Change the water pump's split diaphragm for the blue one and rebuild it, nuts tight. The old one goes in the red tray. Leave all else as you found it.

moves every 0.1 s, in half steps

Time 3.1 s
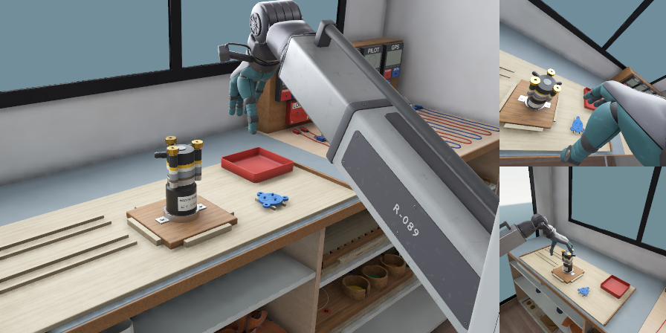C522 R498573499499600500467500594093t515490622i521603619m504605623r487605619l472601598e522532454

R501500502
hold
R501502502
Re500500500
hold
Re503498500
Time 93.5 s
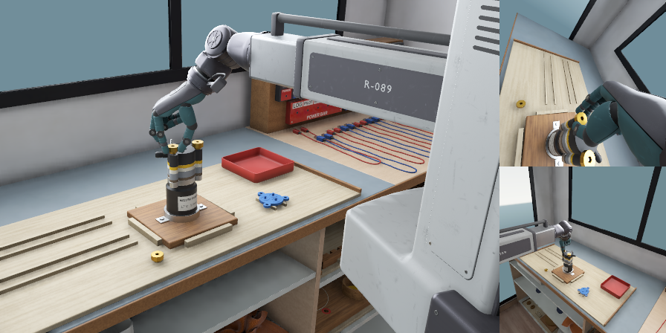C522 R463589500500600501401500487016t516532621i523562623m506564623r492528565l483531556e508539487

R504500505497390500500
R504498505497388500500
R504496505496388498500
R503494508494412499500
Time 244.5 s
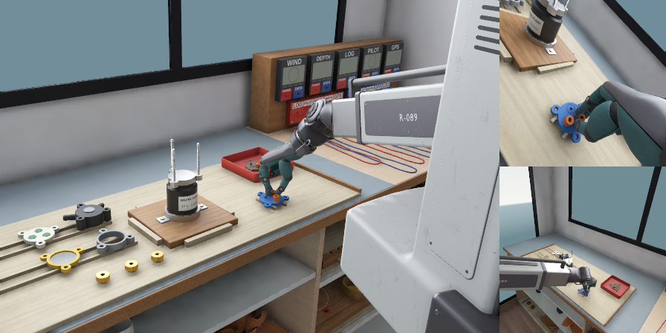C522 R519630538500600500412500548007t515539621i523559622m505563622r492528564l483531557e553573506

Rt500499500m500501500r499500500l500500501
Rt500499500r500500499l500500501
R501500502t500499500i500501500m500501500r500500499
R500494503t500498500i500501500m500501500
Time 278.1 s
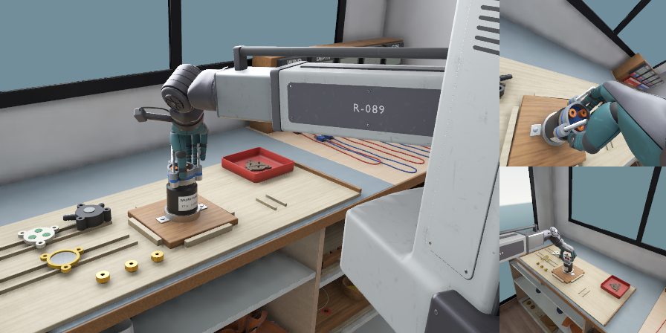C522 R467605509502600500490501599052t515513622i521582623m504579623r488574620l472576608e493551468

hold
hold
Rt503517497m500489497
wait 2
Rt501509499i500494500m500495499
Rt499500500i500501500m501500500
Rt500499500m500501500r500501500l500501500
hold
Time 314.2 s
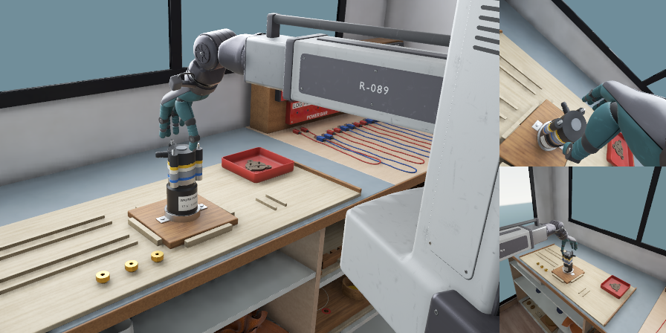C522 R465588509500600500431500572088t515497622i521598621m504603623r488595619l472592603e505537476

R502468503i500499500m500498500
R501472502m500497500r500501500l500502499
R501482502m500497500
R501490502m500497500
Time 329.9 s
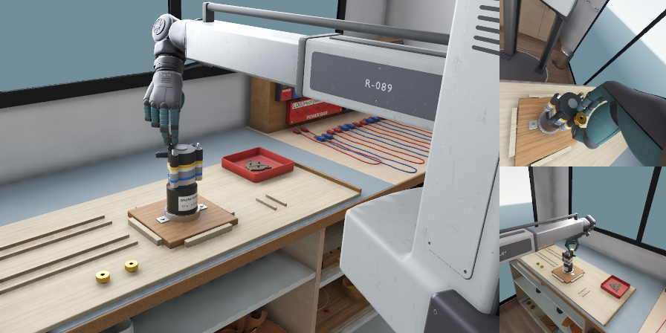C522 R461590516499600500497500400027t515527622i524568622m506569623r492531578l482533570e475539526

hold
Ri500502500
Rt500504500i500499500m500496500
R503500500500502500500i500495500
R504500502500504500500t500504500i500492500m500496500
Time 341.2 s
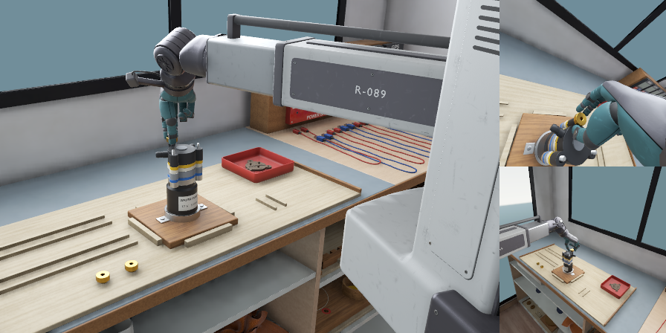C522 R460590516501600499469501595026t514527622i524566623m506568623r492528565l483531556e491539476

R504500502500380503500t501500500r499502509l500500507
R504500502498382501500r499501506l500501509
R504500502497382502500i500501500l500501506
R502500503497380502500r500501503l500501505
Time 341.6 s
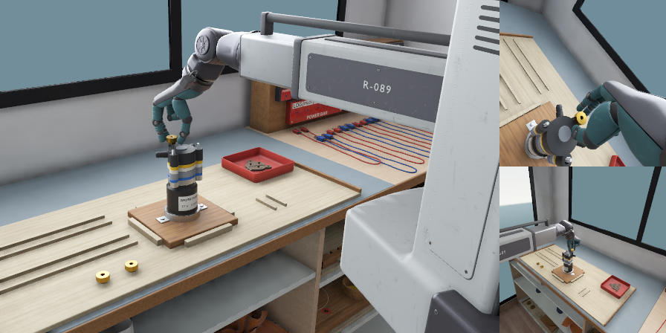C522 R461590515502600500408502539026t515527622i524568623m506568623r492529574l482531566e504539491

R502498503497376502500r500501503l500501505
R502498503495376504500l500501502
R502498503494376502500r500501502l500501502
R502498503496376501500l500501502
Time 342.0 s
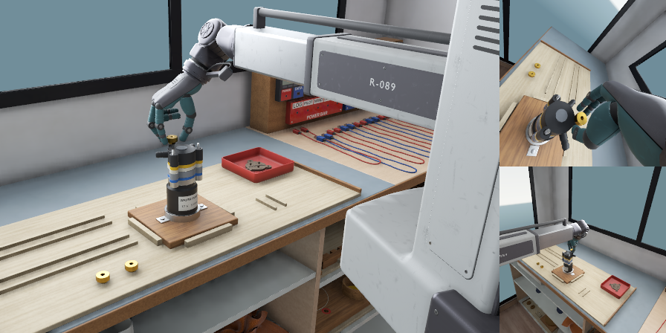C522 R461590516500600501412501453027t515526622i524568623m506568623r492531577l482532569e499539513

R501498504497376500500
R501498504496376498500
R501498504496378498500
R500498503496416498500
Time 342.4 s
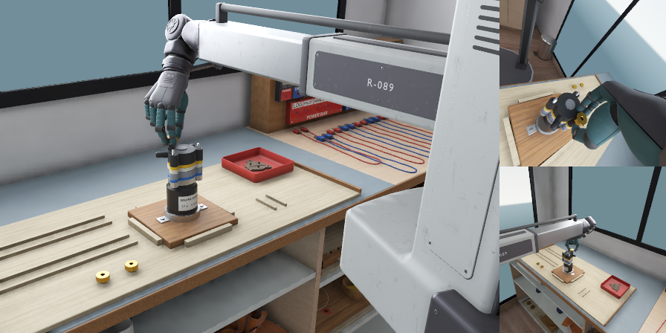C522 R461590516499600501482501402027t515526622i524568623m506568623r492531578l482532570e479539525

R501498502496464498500
hold
hold
hold
hold
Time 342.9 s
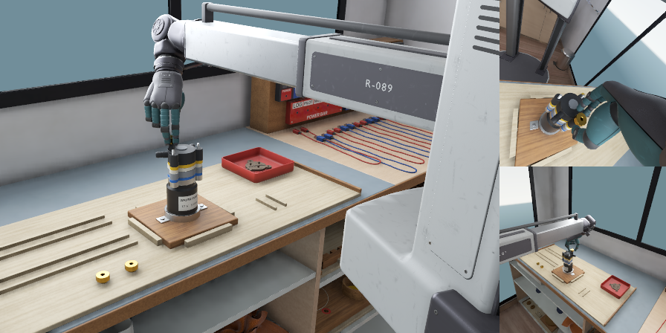C522 R461590516500600500498500400027t515526622i524568623m506568623r492531578l482532570e475539526

R501502502
hold
R501502502
hold
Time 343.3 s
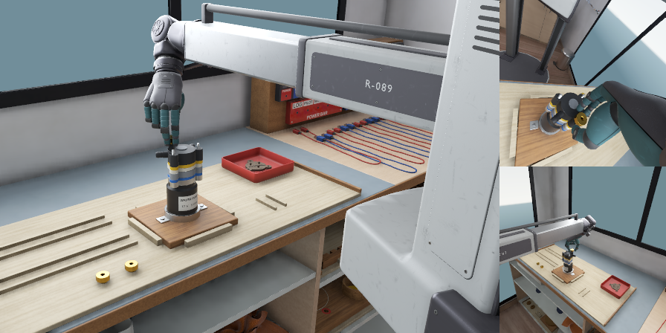C522 R461590516500600500498500400027t515526622i524568623m506568623r492531578l482532570e475539526

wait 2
Rt500502500m501498500
R501498502500502500500t500504500i500498500m501495500
R501498502500504500500
Rt500504500i500498500m500498500
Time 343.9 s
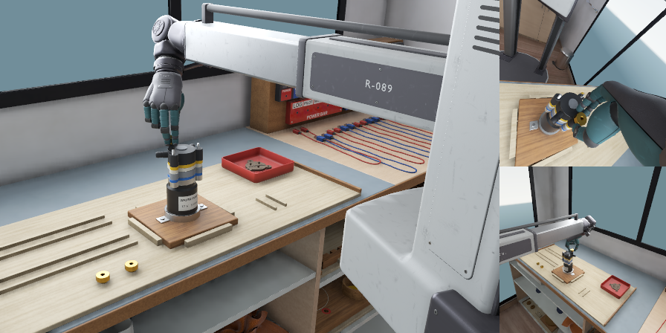C522 R461590516500600500496500400022t515530622i524567623m507566623r492531578l482532570e475539526

R501500502501504502500t500504500i500497500m500501499
R501500502501508502500t500499500
R501500502500512500500i500497500
R503500500500520500500i500497500
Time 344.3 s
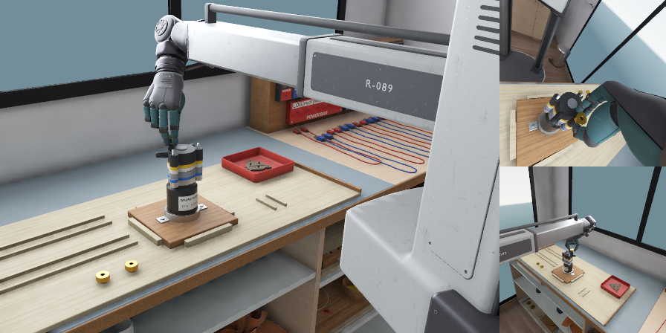C522 R461590516500600500489500401021t515529622i524564623m507567622r492531578l482532570e476539526

R503500500500558500500i500499500m500501500
R502500499500598500500t501506499m499498500r500500499l500500499
R502500499501616502500t502512497i499497499m499496499r500499496l501499497
R502500499501620502500t502516495i499494498m499493498l502499496
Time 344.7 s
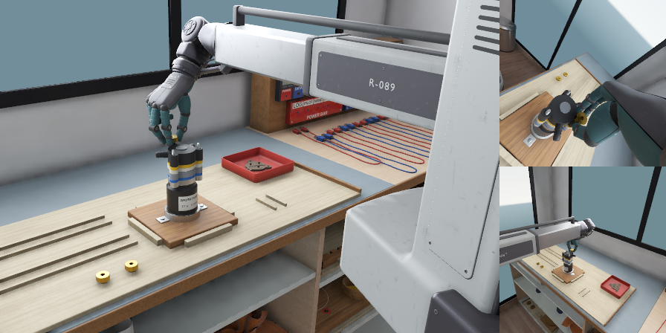C522 R461590516501600500428501430018t515532621i524563622m506566622r492531576l482532568e491539521

R500500500501622502500r500499496
R499500498502622503500m500494498r500499496l502500496
R500498500504622502500i499495499r500499496l501499496
R498498501504622502500r500499496l501499496
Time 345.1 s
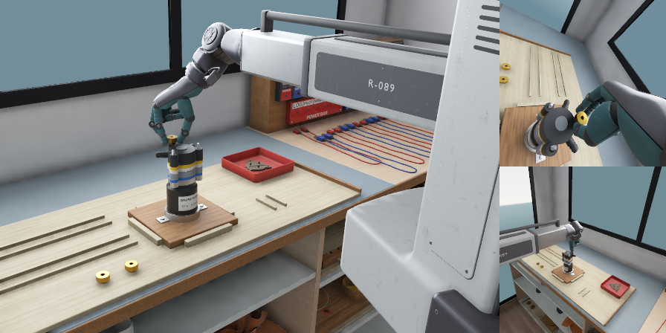C522 R461590516501600499401501512016t515532621i524563622m506565622r492530572l483531563e504539501

R498498501504620502500r500499496l501499496
R498498501504618502500r500499496l501500497
R498498504503618500500r500499496l500500497
R498498504503616500500r500499496
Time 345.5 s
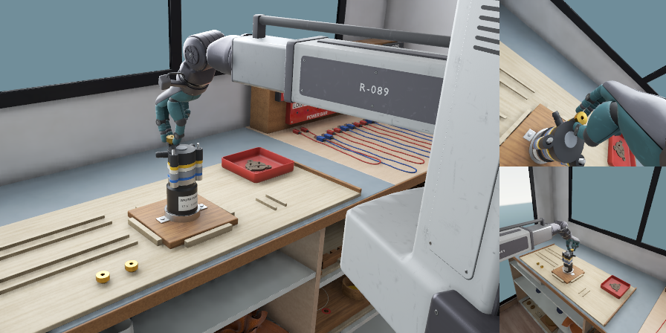C522 R460590515500600498443502582016t514532621i524562622m506565622r492528568l484530559e499539482

R498496504504618499500r500499496l500501498
R499496506504622499500
R499496506504624499500
R499496506504622499500r500501498
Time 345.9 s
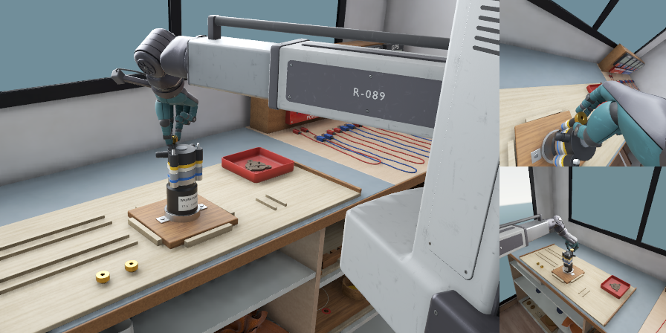C522 R460591516499600499526501596016t514532621i524562622m506565622r492528565l483531557e480539475

R499496506502622499500
R501496504500622497500
R502496506500622497500
R504496505499620498500
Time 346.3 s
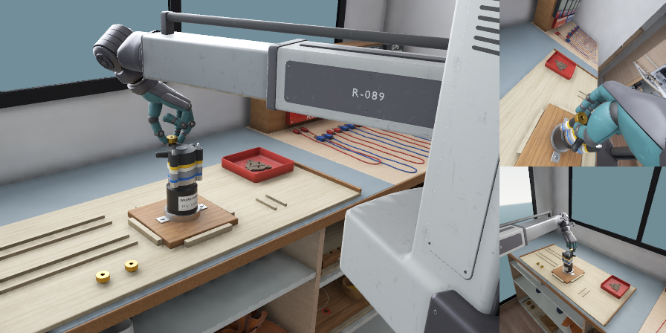C522 R460591516499600501591501541016t514532621i524563622m506566622r493529565l483531557e459540486

R502494503499584498500
hold
R501494502499508498500
hold
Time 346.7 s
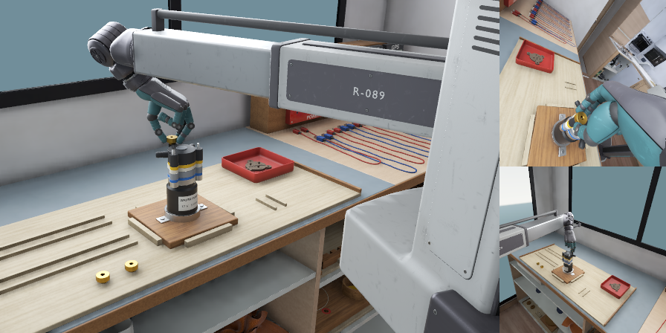C522 R460591516500600500599500516016t514533621i524563622m506566622r493529565l483531557e454540494

hold
R502496503500494500500t503511497i499495499r499500498
R504496502500482500500t501504499i500498500m500497499r500500499
R503496500500444500500t500499500i500501500m500501500r501500500
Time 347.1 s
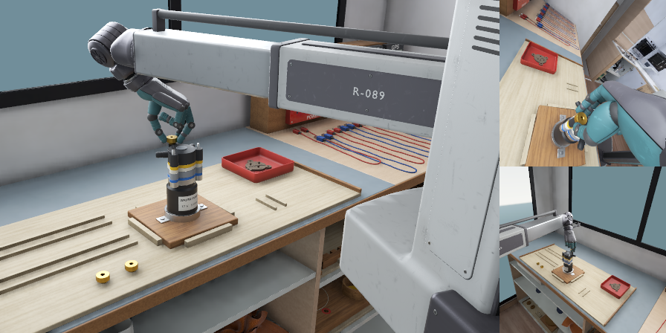C522 R460591516500600500597500526017t514532622i524563623m506566622r492529565l483531557e454540493

R501498502500404500500r501500500
R500498500500382500500i500502500m500502500
R502500499499376498500t499500499m500502500r499500500
R503500498500376500500t499499499i500503500m500502500
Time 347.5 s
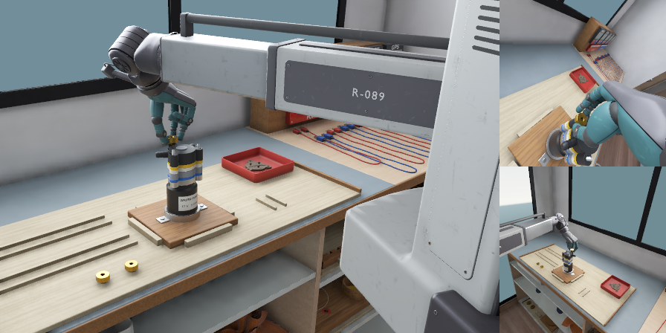C522 R460590516501600499545500589021t514530621i524565623m506568622r493529565l483531557e468539479

R503500500500376500500i500501500
R502500499498376501500t499500500m500499500
R503502500498376501500m500499500
R504502499500378503500
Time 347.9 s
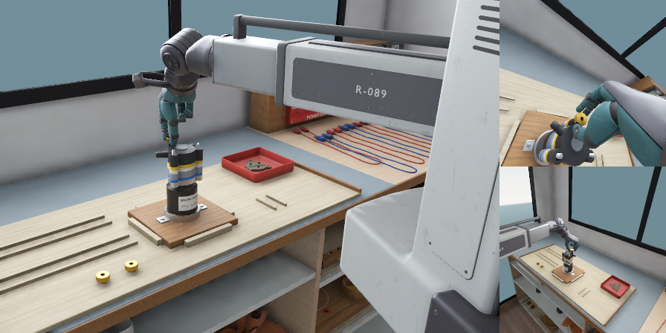C522 R460590516502600499459502591023t514529621i524565623m506568622r492528565l483531557e491539477

R504500499500380503500t500499500i500501500r500500503l500500502
R504500502498380504500
R502500503498382504500r500500503l500500502
R502500503497380502500t501499500i500502500m500501500r499500503l500499505
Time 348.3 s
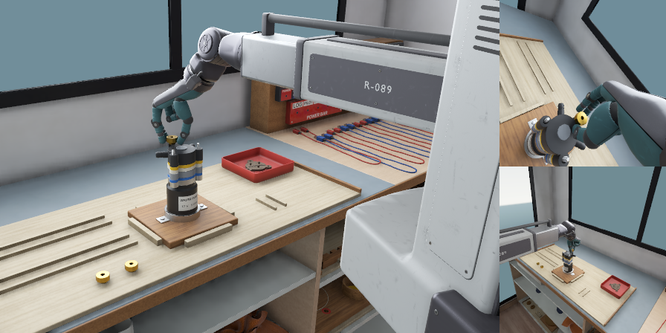C522 R460590515501600501404501528024t514528621i524566623m506568623r492528568l483531559e504539491

R502498503497378502500r499500503l500499506
R502498503497376502500t501499500r499501505l500500506
R502498503496374501500l499502508
R502498503496374501500i500501500r500501503l499502505
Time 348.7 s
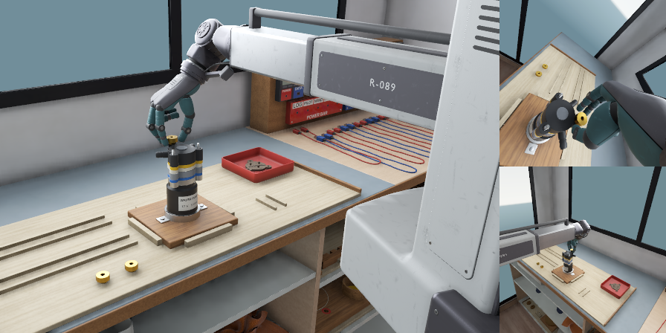C522 R461590516500600502418501443026t515527621i524568623m506569623r491529575l482531567e499539513

R504498505496376501500r500501503l500502504
R502498503496378498500r500501502
R501498504496380498500r500501502l500501502
R500498503496416498500
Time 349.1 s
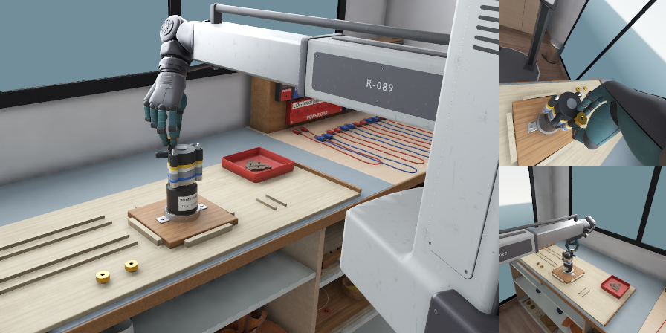C522 R460590516499600501490501401027t515527621i524569623m506569623r492531578l482532570e479539525

R501498502496464498500
hold
Rl501500501
Ri500502500
Rt500503500i500498500m500496500
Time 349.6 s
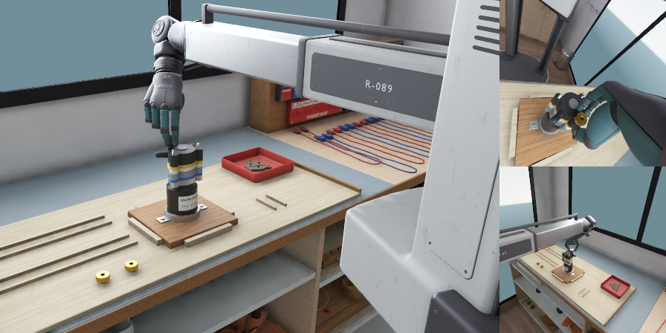C522 R461590516500600500497500400027t515527621i524570623m506569623r492531578l482532570e475539526

R501500502500502500500i500494500
Rt500503500i500492500m500496500
R503498500500502500500t500503500i500497500m500496500
R503498500500504500500t500503501i500497500m500501500
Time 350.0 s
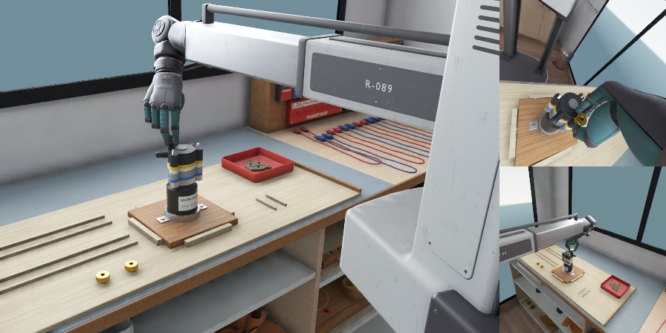C522 R461590516500600500496500400020t515529622i524564623m506565623r492531578l482532571e475539526

R501500502500508500500t501503499i499500500m500499499r500500499
R501500502500510500500t502509497i499497499m500496498r500499497l501499497
R501500502500516500500t502511496i499495499m500493498r500499496
R502500499501550502500t501508497i500496499m500495499r500499496l502499496
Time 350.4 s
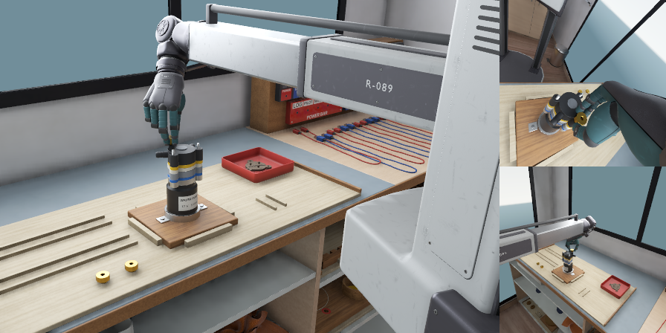C522 R460590516500600500484500401018t515531621i524563623m506564622r492530576l482531568e477539526

R502500499501592502500t501509498i499495499m500495499r500499496l502499496
R502500499501614502500t501510497r500499496l502500496
R502500499501620502500t502512496i499495498m500495498r500499496l501499496
R502500499501622502500t502514496i499494499m500494498r500499496l501499496
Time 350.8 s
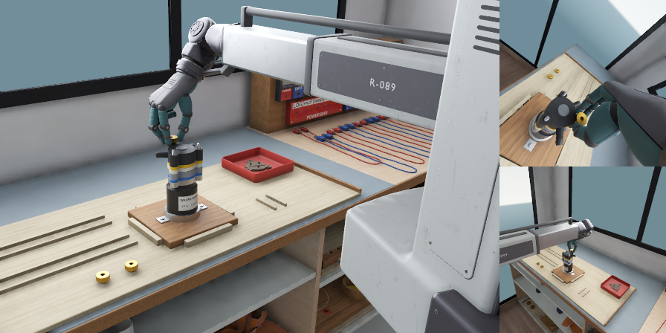C522 R460590516501600500417501444017t514531621i524563622m506564622r492529572l484530563e495539518

R500500500501622502500r500499496l500499496
R500500500501622502500r500499496
R500500500503622500500t502514495i499494498r500499496
R501500502503620500500r500500496l501501499
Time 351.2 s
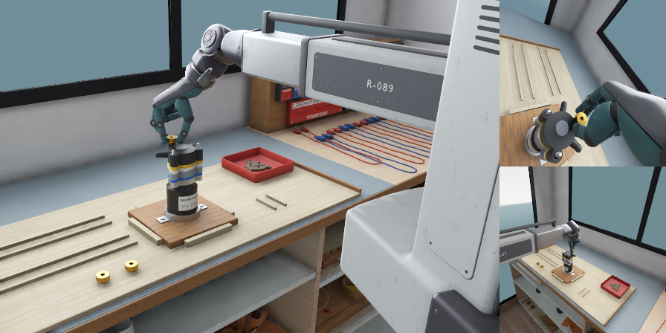C522 R460590515501600499404501529017t514531621i524563623m506564623r492528568l483530559e504539497

R500500503504618502500
R500500503506618501500
R500498503504616499500r500500497l500501499
R498498504503618500500
